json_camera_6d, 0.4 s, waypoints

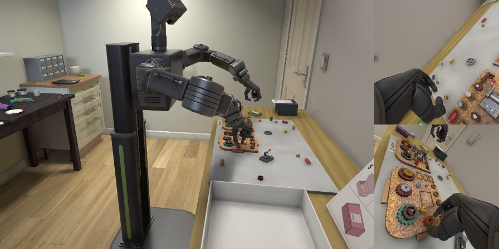R 220 72 1081, 0 94 35, 81 -21 55, 14, tips 13 21 105, 14 56 105, 6 37 53, -9 34 48, -18 35 43. L 350 -122 1388, 0 94 34, -95 -11 30, 6, tips 15 -26 90, 15 -53 91, 5 -36 62, -9 -34 55, -19 -34 49. Base. Camera 1314, 0 -94 -35
{"right": {"position": [0.220, 0.072, 1.081], "rotation": [-0.589, -0.280, 0.758, 0.808, -0.205, 0.552], "gripper": 0.014, "thumb": [0.013, 0.021, 0.105], "index": [0.014, 0.056, 0.105], "middle": [0.006, 0.037, 0.053], "ring": [-0.009, 0.034, 0.048], "little": [-0.018, 0.035, 0.043]}, "left": {"position": [0.350, -0.122, 1.388], "rotation": [-0.321, 0.323, -0.890, -0.947, -0.110, 0.302], "gripper": 0.006, "thumb": [0.015, -0.026, 0.090], "index": [0.015, -0.053, 0.091], "middle": [0.005, -0.036, 0.062], "ring": [-0.009, -0.034, 0.055], "little": [-0.019, -0.034, 0.049]}, "base": [0.000, 0.000, 0.000]}

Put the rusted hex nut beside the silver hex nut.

{"right": {"position": [0.237, 0.106, 0.944], "rotation": [-0.138, -0.350, 0.927, 0.990, -0.050, 0.129], "gripper": 0.019, "thumb": [0.012, 0.018, 0.105], "index": [0.013, 0.061, 0.105], "middle": [0.005, 0.036, 0.061], "ring": [-0.008, 0.034, 0.055], "little": [-0.018, 0.033, 0.048]}, "left": {"position": [0.349, -0.123, 1.387], "rotation": [-0.321, 0.324, -0.890, -0.947, -0.109, 0.302], "gripper": 0.006, "thumb": [0.015, -0.026, 0.090], "index": [0.015, -0.053, 0.091], "middle": [0.005, -0.036, 0.062], "ring": [-0.009, -0.034, 0.056], "little": [-0.018, -0.034, 0.048]}, "base": [0.000, 0.000, 0.000]}
